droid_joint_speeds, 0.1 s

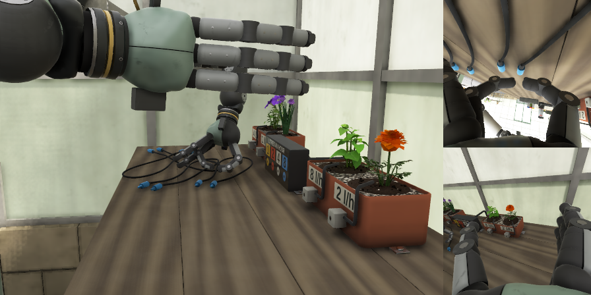R joints -23 13 50 142 -63 1 144, 448 -302 1115, 89 44 -7, 44 -90 -5, 126, tips 0 -75 145, 23 74 147, 0 74 147, -23 74 147. L joints 62 57 -81 94 -70 21 -71, 431 222 855, -26 -55 -79, 95 -29 -11, 9, tips 0 17 128, 23 -102 130, 0 -10 128, -23 -102 130. Torso joints 773. Base. Camera 387 -726 1099, 7 98 -19, 100 -7 0

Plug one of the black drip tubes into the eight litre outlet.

[0.01, 0.00, -0.01, 0.00, 0.00, -0.01, 0.00, 0.00, 0.000, 0.000, 0.000, 0.000, 0.000, 0.000, 0.000, 0.000, 0.000, 0.000, 0.000, 0.000, 0.00, 0.00, 0.00, -0.01, 0.00, 0.00, 0.00, 0.88, 0.000, 0.000, 0.000, 0.000, 0.000, 0.000, 0.000, 0.000, 0.000, 0.000, 0.000, 0.000, 0.000, 0.000, 0.000, 0.00]
